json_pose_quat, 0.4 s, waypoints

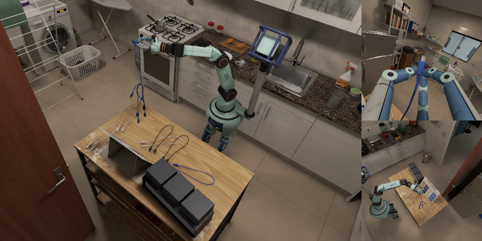R 520 -421 747, 45 -89 -3, -88 -44 -15, 6, tips 0 -17 146, 6 6 145, -5 7 143. Base. Camera 1502 633 1574, -57 -40 -72, -62 78 6
{"arm": {"position": [0.520, -0.421, 0.747], "rotation": [0.317, 0.582, -0.421, 0.619], "gripper": 0.006, "thumb": [0.000, -0.017, 0.146], "index": [0.006, 0.006, 0.145], "middle": [-0.005, 0.007, 0.143]}, "base": [0.000, 0.000, 0.000]}

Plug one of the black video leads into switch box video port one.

{"arm": {"position": [0.515, -0.427, 0.746], "rotation": [0.322, 0.579, -0.424, 0.618], "gripper": 0.015, "thumb": [0.000, 0.007, 0.133], "index": [-0.019, -0.010, 0.124], "middle": [0.015, -0.010, 0.125]}}
